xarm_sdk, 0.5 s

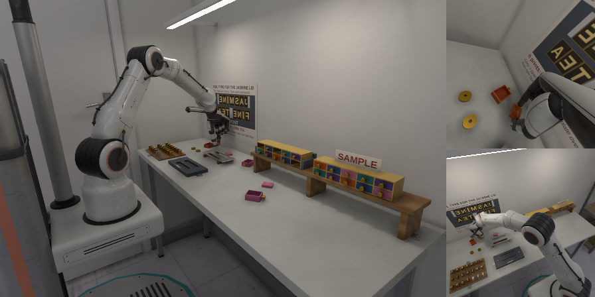R 702 377 46, 5 -4 -100, 81 59 2, 19, tips 21 38 176, 21 93 178, 9 63 91, -14 59 81, -31 59 73. Base. Camera -42 -792 405, 54 80 -28, 82 -57 -4
arm.set_servo_cartesian([701.7, 377.2, 46.3, 179.0, 3.8, 125.9])
arm.set_gripper_position(117)
arm.move_thumb(21.3, 38.0, 176.4)
arm.move_index(21.4, 93.2, 178.0)
arm.move_middle(9.4, 62.8, 90.5)
arm.move_ring(-14.4, 58.9, 80.7)
arm.move_little(-31.0, 58.9, 72.9)
base.move(0.0, 0.0, 0.0)

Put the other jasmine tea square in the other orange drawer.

arm.set_servo_cartesian([693.9, 428.5, 53.9, 179.4, 3.9, 106.6])
arm.set_gripper_position(21)
arm.move_thumb(22.2, 45.0, 175.2)
arm.move_index(22.8, 88.2, 176.3)
arm.move_middle(9.4, 62.6, 90.6)
arm.move_ring(-14.3, 60.5, 80.2)
arm.move_little(-30.4, 58.8, 72.7)
